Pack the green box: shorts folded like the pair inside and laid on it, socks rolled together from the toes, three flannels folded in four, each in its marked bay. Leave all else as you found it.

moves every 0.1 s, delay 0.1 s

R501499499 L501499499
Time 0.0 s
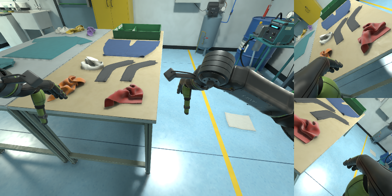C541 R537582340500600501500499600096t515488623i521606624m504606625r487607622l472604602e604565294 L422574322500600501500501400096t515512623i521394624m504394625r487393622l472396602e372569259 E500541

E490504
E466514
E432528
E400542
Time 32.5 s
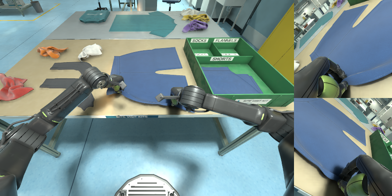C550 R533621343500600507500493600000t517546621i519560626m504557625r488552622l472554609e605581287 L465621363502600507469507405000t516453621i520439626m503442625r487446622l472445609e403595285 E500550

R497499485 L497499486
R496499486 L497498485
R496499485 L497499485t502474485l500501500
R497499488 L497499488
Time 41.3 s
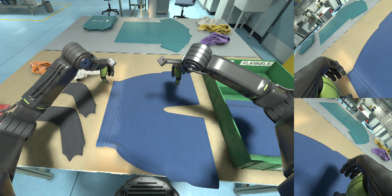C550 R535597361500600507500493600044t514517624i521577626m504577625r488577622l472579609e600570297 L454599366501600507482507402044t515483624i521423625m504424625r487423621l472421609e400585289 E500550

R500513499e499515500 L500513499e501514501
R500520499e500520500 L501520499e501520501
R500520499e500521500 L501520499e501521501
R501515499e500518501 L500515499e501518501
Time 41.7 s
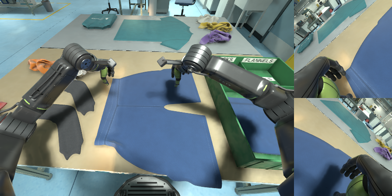C550 R534598361500600507500493600044t514517624i521577626m504577625r488577622l472579609e600569296 L455600366501600507482507402044t515483624i521423625m504424625r487423621l472421609e400584289 E500550

R500507499 L500507499
hold
hold
hold
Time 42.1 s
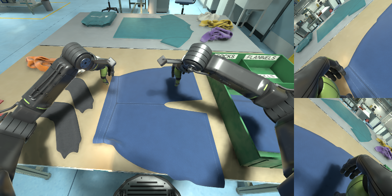C550 R534597361500600507500493600044t514517624i521577626m504577625r488577622l472579609e600570297 L454599366502600507482507402044t515483624i521423625m504424625r487423621l472421609e400585289 E500550

hold
R508503516t501501500i500499500m500499500r500499500l500499500 L503502506499497500500t500499500r500501500l500501500
R516506532499500500500t501502500m500499500r500498500l500498500 L506504513498495500500r500502500l500502500
R521507539498500500500t501507500i500497500 L508505517497494500500t501493500i500503500m500501500
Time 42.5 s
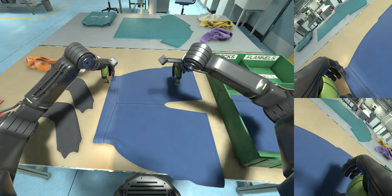C550 R537598366500600507500493600044t515518624i521577626m504576625r488577622l472579609e600570297 L455600368501600506485506401044t515483624i521423625m504424625r487423621l472421609e401585290 E500550

R521506539t500501500i500499500r500498500l500498500 L508505517498494501500t500498500m500503500r500502500l501502500
R520506538499499500500t500507499i500496499m500498500 L508505515498494501500t501491499i500505500
R519506537499499500500t499499500i500499500m499500500r500498500l500498500 L508504515498494500500t500501500i500502500r500502500l500502500
R519506538t500504500i500497500m500499500 L508504515498494500500t500495500i500503500
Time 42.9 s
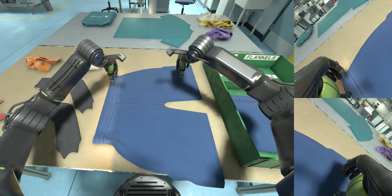C550 R545601382500600503499497600036t515523624i521573625m504575625r488575622l472576609e597568299 L459603375501600502494502400034t515476624i521427625m504426625r487426621l473423609e408585296 E500550

R519506539500500500500t500498500i500499500m500497500r500498500l500498500 L507505515498494500500t499502501i500500501r500502500l500502500
R520507539499500500500t500505500i500498500m500498500 L507505515497493500500t500497500i500502500m500501500
R519506537t500499500m500497500r500498500l500498500 L507505515498494501500t500501500i500501500m500500501r500502500l500502500
R516504531500500500500t500504500i500498500m500499500 L506504513498495501500t500501500m500502500
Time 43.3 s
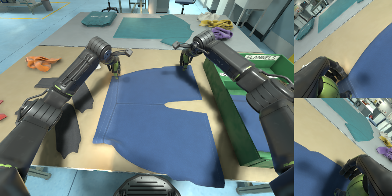C550 R552604397500600501499499600033t515524624i521572625m504573625r488573622l472575609e588566304 L461605381501600498502498400033t515476624i521428626m504427625r487428621l472425609e416583301 E500550

R512502525t500498500i500499500m500498500 L505503510499496500500m500502500
R511502521 L504501508499496500500
R508503516 L503503505m500501500
R504506507 L501506502500499500500
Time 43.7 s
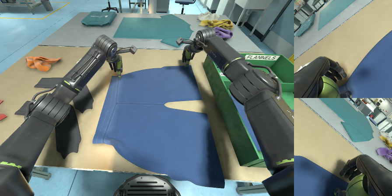C550 R559607409499600500499500600032t515524624i521570625m504571625r488571622l472573609e575562309 L464607386500600495510495401033t515477624i521429626m504429625r487429621l472427609e423581304 E500550

R501508501500500499500 L500508500
R500509498 L500508499
R499508498 L500508499
R501509498 L500509499
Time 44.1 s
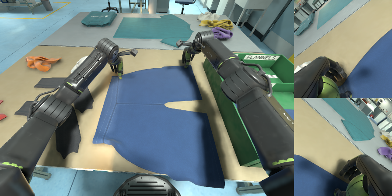C550 R559611411500600500499500600032t515523624i521570625m504571625r488571622l472573609e569561311 L464611387500600495510495401033t515477624i521429626m504429625r487429621l472427609e424582304 E500550

R500507498 L500507499
R499503497
Li500499500
hold
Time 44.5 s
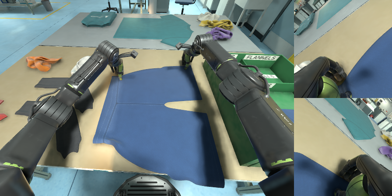C550 R559613411500600500499500600031t515524624i521570625m504571625r488571622l472573609e568562311 L464612387501600496510496401032t515477624i521430625m504429625r487429621l472427609e424583304 E500550

Rt500498501 Li500499500
Rt500501500i500499500r500494500l500494500 L500503498t500496499i500501500m500501500r500505500l500506500
Rt501512498i500493499m500497499 Lt501483496i500508499m500504499
Rt501504500i500498500m500499500 Lt503472491i500514497m500508498
Rt502514496i500493498m500496499r500498500l500498500 Lt503472489i500516495m500508497r500502500
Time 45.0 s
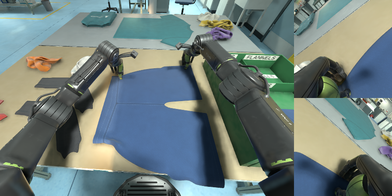C550 R559613411500600500499500600024t515528624i521567625m504569625r488566622l472568609e568562311 L464612387501600496510496401019t515467622i521434625m504432625r487433621l472432609e424583303 E500550

Rt500499500i500501500m500501500r500498500l500498500 Lt502479491i500513496m500508498r500504500l500503500
Rt501512496i500493498m500497499 Lt501491497i500508498r500504500l500504500
Rt502522492i499488497m500494498 Lt500496500i499506499m500503501r500504500l500505500
Rt503528488i499484495m501491498 Lt500502502i499504499r500504500l501505500
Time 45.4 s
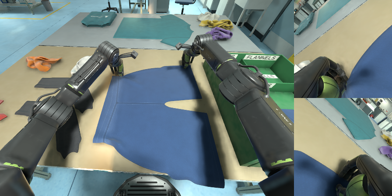C550 R559614411500600500499500600013t516536621i521562624m504567624r488564622l472566609e568562311 L464613387501600495510495401000t517450617i521442623m504440622r487437621l472436609e424583303 E500550

Rt503521490i499488496m501492498r500498500l500498500 Lt500504503i500502500r500505500l501504500
Rt502517492i500487496m500494499r500497500l500497500 Lt500506503i500501501m500500501l500503500
Rt502513495i500487496r500496500l501496500 Lt500508503i500499501m500499501r500503500l500502500
Rt502515493i499484494m500495499r500496500l501496500 Lt500501501i500502500m500501500l500502500
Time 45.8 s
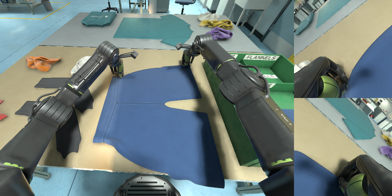C550 R559613411500600500499500600000t517549618i521559624m504559622r488562622l472564609e569562311 L464613387501600495510495401000t516455620i521443624m504441624r487442621l472441609e424583303 E500550

Rt502514493i499484494r500496500l500496500 Lt501495499i500504499m500502500r500502500
Rt502517491i499482493m500495499r500496500l500496500 Lt502486495i500508498m500504499r500501500
Rt502518490i499481493m500495499 Lt503477487i499514494m501508497r500501500l500501500
Rt502519490m500495499r500498500l500498500 Lt503477487i499514494m501507497r500502500l500502500
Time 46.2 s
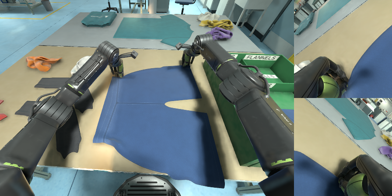C550 R559613411500600500499500600000t517549619i522559625m504557623r488557622l472558609e569562311 L464613387501600495510495401000t516452620i521445624m504444623r487444621l473442609e424583303 E500550

Rt502520489i499480492m500495498r500498500l500498500 Li499515493m500506498
Rt503521489m500494498r500498500l500498500 Lr500502500
Rt502521488i498479491r500498500l500498500 Li498516493m500506498r500502500l500502500
Rt503516491i496487494m501495499r500498500l500498500 Lt500510506i499499502m500499503r500503500l500504500
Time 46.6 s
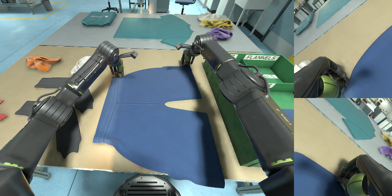C550 R560614411500600500499500600000t516557616i524549622m504554622r488554622l472556609e569562311 L464613387501600495510495401000t514449619i522445624m504446623r487446622l472444609e424583303 E500550

Ri495491496m501495498r500497500l500498500 Lt501509506i500500502m500501502r500505500l500505500
Rt499480511i497508505m500502503r500496500l500496500 Lt502506504i502502501m500502501r500505500l500505500
Rt500482511i499505504m500500503r500494500l500495500 Lt501500501i501504500m500505500r500504500
Rm501498502 Lt501497501i500505500m500505500
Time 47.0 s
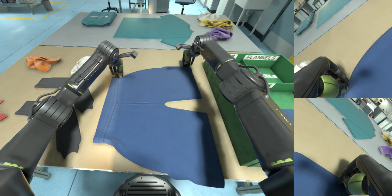C550 R559614411500600500499500600000t513561615i521549623m503552624r488551622l472552609e569562311 L464612387501600495510495401000t514457624i521446625m504447625r487451622l472450609e424583303 E500550

Rt502485508i500499501m501496500l501497500 Li500505500m500505500
Rt501486507i499497500m501495500 Lt501496500i500506499
Rm501495500 Lt502484494i499511496m501507497
Ri499495498 Lt504470486i497518492m501510495
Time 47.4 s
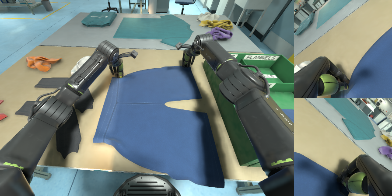C550 R559613411500600500499500600000t514559618i522552626m503550626r488547622l473549609e568562311 L464612387501600495510495401000t514457625i522448626m503451626r487453622l472451609e424583304 E500550

R500499498500500500500t501488506i499495498 L500499499500500500500t506460478i497523489m502513493
hold
Rt502492503i498495498m501494497 Li495521489
Rt503505496i497487495m501491495 Lt507470482
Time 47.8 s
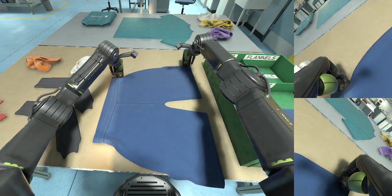C550 R559613411500600500499500600000t514559619i523552626m503550627r488547622l473549609e569562311 L464612387501600495510495401000t513446622i522451625m503454625r487453622l472451609e424583303 E500550

Rt505516488i496480491m502487493
R500499498t506518488i497479490m502487493
Rm503488493
R499496498t506516490 L500498499
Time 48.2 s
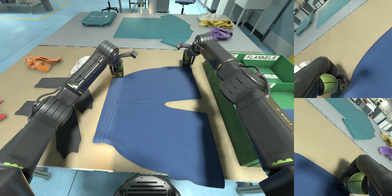C550 R560613411500600500499500600000t513561617i522547625m503547625r488547622l473549609e569562311 L464612387501600495510495401000t513446622i522451625m503454625r487453622l472451609e424583303 E500550

R499488494501500500500 L500494497501501500500
R499479490502501500500 L500489494502501500500
R500475488502501500500 L500486493502501500500
R499475488502500501500 L500486493502501500500
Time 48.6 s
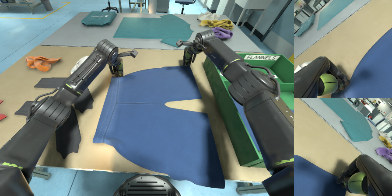C550 R559609409501600502500498600000t513561617i522547624m503546625r488547622l473549609e575562309 L464610386501600497509496400000t513445622i522451625m503454625r487453622l472451609e423583303 E500550

R499475489502500500500 L499487493502502500500
R499475489502501500500t503493504i499497499m501499499r500502500l500501500 L499488493502502500500
R499475487502501500500t502490506i500498498m501502499r500504500l500504500 L500488494503502500500
R499477484502501500500t501488507i500499498m501503499 L500489493503502500500
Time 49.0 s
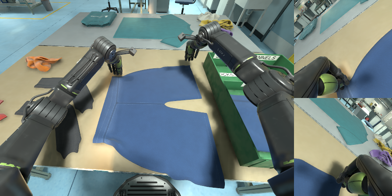C550 R559598405500600505500495600000t513560617i522548625m503547625r488547622l473549609e584561307 L464605384500600500507500400000t513445622i522451625m503454625r487453622l472451609e420583302 E500550

R499479483502501500500t500487507i500498497m500502499 L500489493503502500500t501512502i500499500m501496500r500496500l500496500
R499479483502501500500t499484507i500500498m500502500 L500490493502502500500
R499478484502500500500t499480506i500502499m500502500 L499490493502501500500t500511501i500499500r500497500
R498478484502500501500t498481506i501501500 L499490493503501500500t499507501i500501500
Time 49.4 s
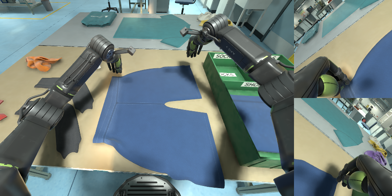C550 R559589399501600509502491600000t514561619i523550623m503549625r488551622l473552609e592559303 L464601381500600504504504400000t514447621i522450625m503452625r487450622l472448609e418583301 E500550

R499478484502501501500t498482506 L500490493503502500500t499506501i501500500m500498501
R499478484502501500500t498485506i501500500m500501500 L500490493503502500500
R499478484502501500500 L499489493503502500500t498506501i501499500
R499478483502501500500t497486505 L499490493502502500500
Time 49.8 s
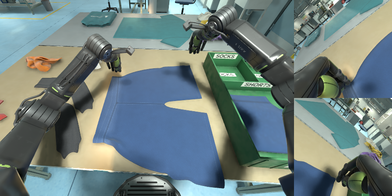C550 R558579392500599513503487599000t515559619i524549623m503549624r488551622l473552609e598556300 L464596378500600509501509400000t514449620i523452625m504453624r487449622l472447609e415583300 E500550

R498480480502501500500i501501501 L500491492502502500500t497505500i501497501m499497502
R498483476502501500500t496486505e510500493 L500492492503502500500i502497501
R499485474502501500500 L500493492503502500500t496505500
R498486474502501500500 L500493492502503500500i502496501
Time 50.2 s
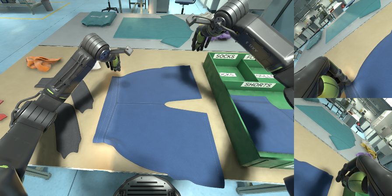C550 R558572385501599516505484599000t515559620i525549623m503549624r488551622l473553609e603555297 L464593376500599512498512401000t514450619i524452625m503454624r487449622l472447609e413583299 E500550

R498485474502501499500t496487504 L500493491502503500500t496505501
R498484474501501499500t495484505i501502501m500502501 L499494491502502500500t495505501
R498484475501501500500t496487504i501501501m500501501 L499494492502502500500i502495502
R499486477502501500500t495487504 L500494493502502500500m499496502
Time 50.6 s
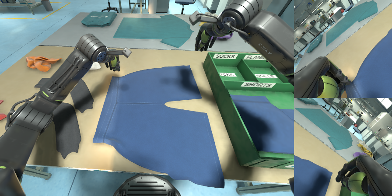C550 R557565373502598520507480598000t515558620i525550623m503549624r488551622l473553609e608553293 L464591372501599516495516401000t514451618i524453625m503454624r487449622l472447609e410584297 E500550

R499491485 L500495495
R500496494
hold
Lt495505501
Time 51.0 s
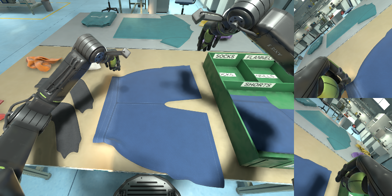C550 R557562368502598521507479597000t515557620i525549624m503548624r488551622l473553609e610552291 L464589371501598517493517402000t514451618i526448626m503453624r487449622l472447609e409584297 E500550

R499499499
Li500501500
R499498498i501501501m499502501
R498498498 Lm500497501
Li499501500
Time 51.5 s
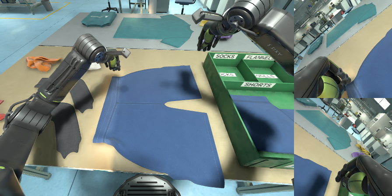C550 R557562368502598521507479597000t515557620i525549624m503548624r488551622l473553609e610552291 L464589371501598517493517402000t514451618i527448626m503453624r487449622l472447609e409584297 E500550

Rt495488504i501501500m500503501
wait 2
Rt495489503i500501500 Lm500498501
Rt495490503
hold
R500499500i501499500m499503501 Li500501500m499498501
R500506507499500500500t495488503i500502500m499504501r500502500l500502500 L500502501499499500500t494506502i499500500m499496501r500499500l500499500
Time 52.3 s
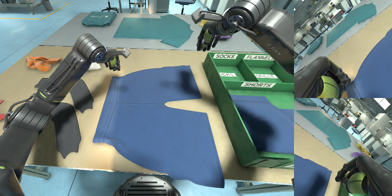C550 R557562368502598521507479597000t515555620i526550624m503547624r488551622l473553609e610552291 L464589371501598517493517402000t514452618i526448626m503452624r487449622l472447609e409584297 E500550

R500515514498499500500t494484504i500505501m499507501r500504500l500504500 L500505504499498500500t494511503i499496501m499493502r500495500l500495500
R501520519497498500500t494478504i501511501m499510501r500508500l501506500 L501507506498497499500t494516503i500493501m500491501r500492500l500493500
R501519519497499500500t494481504i501507501m499510502r500504500l500505500 L501507506498497499500i500492502m500491501r500493500l501494500
R501519518498499500500t495481503i500509501m499511502r500507500l500508500 L501506505498497500500t500510501i500489502m501492500r500493500l500493500
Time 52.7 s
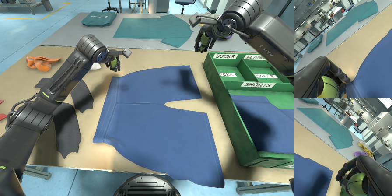C550 R557568373501598518506482598000t514549622i527554624m503551623r488555622l473556609e608554293 L464592373501599515496515401000t510460620i525447627m503446626r487444622l472442609e411584297 E500550

R501519518498499500500t500492501i497505500m500506501l499506500 L500506505498497500500t502505501i499493500m501494500l500495500
R501519519498499500500t502493500i497506500m500507500r500507500l500507500 L500506505498497500500t503505502i499492500m501494500r500495500l500494500
R500519519498499501500t503497500i497503500m501504500l500504500 L500507505498497500500t503503502i499494499
R500519519498499500500t502495500i498505500m501506500r500505500l500505500 L501507505498497500500t502504502i499492499m500495500r500495500l500495500
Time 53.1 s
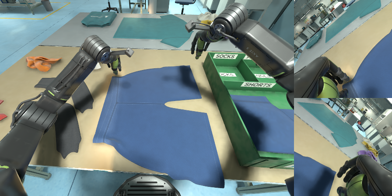C550 R557575380501599514505486599016t510531625i525562625m502561625r488561622l473564609e604557296 L465594375501599512500512401015t510470621i524441628m504439625r487438622l472436609e413584299 E500550

R501519519498498500500t502496500r500504500l500504500 L501507505498497500500t502502501m500497500r500497500l500498500
R501519519498498500500t502495500i499505500m501505500r500505500l500505500 L501507505498497500500t501504501i499494499m500495500r500495500l500495500
R501519518497499500500i499504500m501504500r500505500l500504500 L500506505498497500500t501503500i499496499
R500519518498499500500t501496500i499504500m500504500r500505500l500504500 L500506506498497500500t501504500i499495499m500495500r500495500l500495500
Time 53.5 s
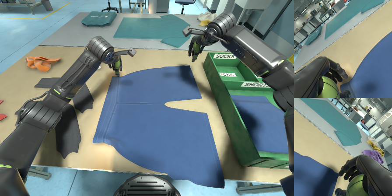C550 R558585390500600510502490600028t513525624i523568625m503568625r488568622l473570609e599559299 L465598378500600508505508400027t513475624i522433627m504433625r487432622l472430609e416585300 E500550

R500519519498499500500t501496500i499504500m500504500r500504500l500504500 L500507506498497500500t501503500
R501519519498499500500t501496500i500504500m500504500r500504500l500504500 L501507505498497500500t501504501i500495500m500495500r500495500l500495500
R501518519498499500500t501496500i500504500m500504500r500504500l500504500 L500506505498497500500t501504501i500496500m500496500r500496500l500496500
R501518519498499500500t501496500i500504500m500504500r500504500l500504500 L500506505498497500500t501505501i500495500m500495500r500495500l500495500
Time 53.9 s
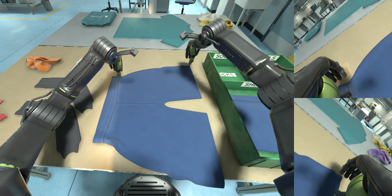C550 R558594398500600505500495600038t514520624i521573625m504574625r488574622l473575609e592561303 L465602381500600505509505401037t514479624i521427626m504427625r487427622l472425609e419585301 E500550

R500519518498499500500 L501507505498497500500t501503500m500497500
R500524511t500498500 L500512503
R500528503 L500517500500499500500e500504498
R500524499 L500517498
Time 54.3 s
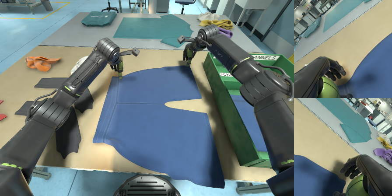C550 R559604406500600501499499600045t515517624i522577625m504577625r488578622l472579610e582562307 L466606383500600502513502401046t515483625i521423626m504423626r487422622l472420609e422585302 E500550

R500515498 L500511499
R500509498 L499509499
R500508498 L500508499
R500505499 L500505499
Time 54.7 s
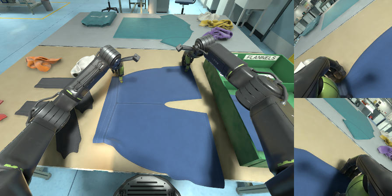C550 R558612406500600502499498600046t515516624i522577625m504577625r488578622l472579610e581566307 L466611383500600502514502401046t515484624i521423626m504423626r487422622l472420609e421587300 E500550

R500503499
hold
hold
Rt500505500i499499500m500499500r500495500l500495500 Lt500497500i500503500m500501500r500507500l500507500
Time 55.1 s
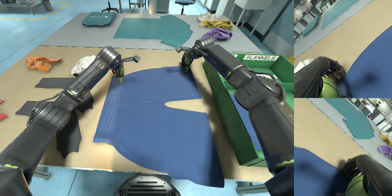C550 R559613406500600502499498600046t515517624i522577625m504577625r488578622l472579610e581566308 L466612384500600502513502401046t515483624i521423626m504422626r487422622l472420609e422587301 E500550

Rt501518497i499492499m500496499 Lt501489499i500507499m500503499
Rt502530493i499486498m501492498 Lt501495500i500503500m500502500
Rt503530491i500485497m501491498r500497500l500497500 Lt501488498i500506499m500504499r500503500l500502500
Rt502523492i500487497m500491498r500495500l500495500 Lt502480496i499510498m500506499r500503500l500502500
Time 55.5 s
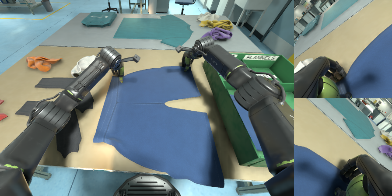C550 R559613406500600502499498600033t515525623i521572624m504575625r488573622l472575610e581566308 L466612384500600502513502401039t515480624i521427625m504424625r487428622l472426609e422587301 E500550

Rt500507498i500493499m500494500r500493500l500494500 Lt503472492i499515496m500509498l500503500
Rt499496503i500498501r500493500l500494500 Lt502480494r500503500l500504500
Rt499493503i500499501m500499501r500494500l500495500 Lt501494499i500505500m500505500r500505500l500505500
Rt499492504i500500501m500499501r500495500l500495500 Lt499504503i500500501r500506500l500505500
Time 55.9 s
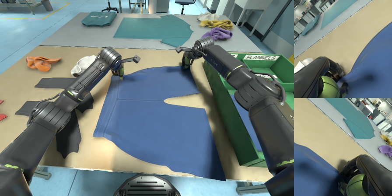C550 R559614406500600502499498600003t517545619i521562623m504565623r488566622l472568610e581566307 L466613383500600502513502401005t517457619i520439622m504433623r487432622l472430609e422587301 E500550

Rt499492503i500501501 Lt499507503i500499501m500501501l501504500
Rt499494502i500502501m500500501
Rt499492502i500504501m500502501r500503500l500503500 Lt499509503i500496502m500498501r500499500l500499500
Rt499489502i500506501m500503501r500506500l500506500 Lt499513503i501494502m500497501r500495500l500495500
